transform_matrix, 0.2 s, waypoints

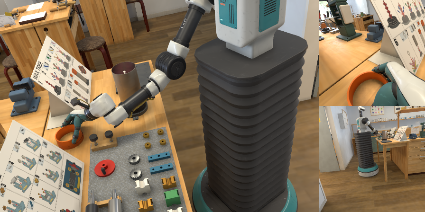R 682 -291 884, 71 1 -71, 2 -100 0, 96, tips 16 -13 122, 22 105 124, 4 102 125, -13 100 121, -28 97 106. Base. Camera 746 743 1657, -34 -72 -60, -83 53 -16
matrix: 0.707 0.020 0.707 0.682 0.014 -1.000 0.014 -0.291 0.707 0.000 -0.707 0.884; gripper: 0.096; thumb: 0.016 -0.013 0.122; index: 0.022 0.105 0.124; middle: 0.004 0.102 0.125; ring: -0.013 0.100 0.121; little: -0.028 0.097 0.106
base: 0.000 0.000 0.000

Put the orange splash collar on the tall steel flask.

matrix: 0.707 0.020 0.707 0.682 0.012 -1.000 0.016 -0.292 0.707 -0.003 -0.707 0.884; gripper: 0.087; thumb: 0.014 0.001 0.125; index: 0.021 0.096 0.127; middle: 0.004 0.094 0.126; ring: -0.013 0.095 0.122; little: -0.028 0.098 0.106
